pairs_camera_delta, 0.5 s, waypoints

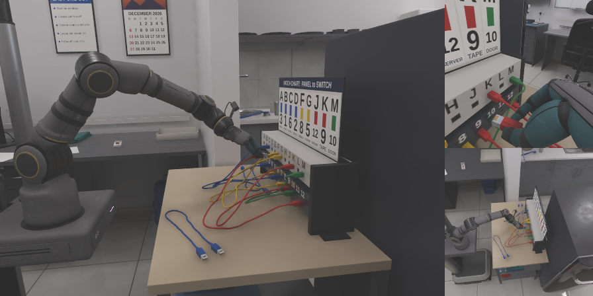R 105 19 871, 63 67 39, 33 21 -92, 3, tips 14 28 104, 13 49 105, 5 38 53. Base. Camera 394, -3 -97 -23

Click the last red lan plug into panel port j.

position x=+51 y=+22 z=+3 rotation rx=-0.2 ry=+11.7 rz=+4.2 grip=-3 thumb thumb_x=+1 thumb_y=+13 thumb_z=-4 index index_x=+2 index_y=-14 index_z=-6 middle middle_x=+0 middle_y=+0 middle_z=+1 | base forward=+0 left=+0 turn_left=+0.0
